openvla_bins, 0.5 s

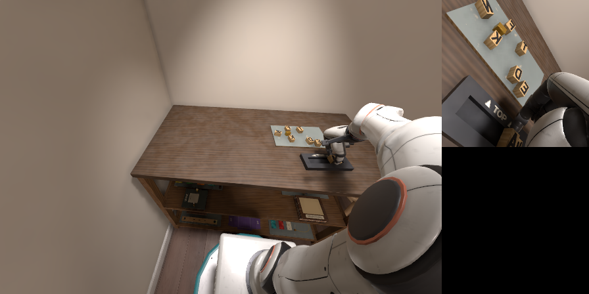R 497 44 651, 35 75 57, 9 -63 77, 15, tips 20 41 176, 21 92 178, 10 64 89, -14 61 79, -32 60 72. Base. Camera 546, 0 -70 -72

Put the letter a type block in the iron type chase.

128 128 128 128 128 128 43 127 121 129 127 135 129 128 128 128 128 128 128 128 128 128 128 128 128
